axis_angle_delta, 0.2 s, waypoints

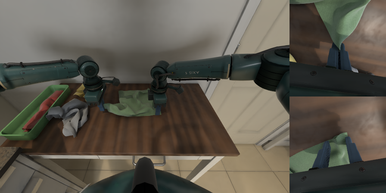R 484 -59 863, 0 0 -100, -100 -7 0, 33. L 473 197 888, 1 1 -100, -100 0 -1, 2. Base. Head 0 42. Camera 112 0 1281, 74 0 -67, 0 -100 0

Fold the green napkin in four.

right position: 0.1 -0.1 -0.4; rotation: -0.28 0.95 -0.13 0.1; gripper: 2.8
left position: 0.1 0.0 0.0; rotation: 0.06 0.70 -0.71 0.1; gripper: 0.3
base: 0.0 0.0 0.0
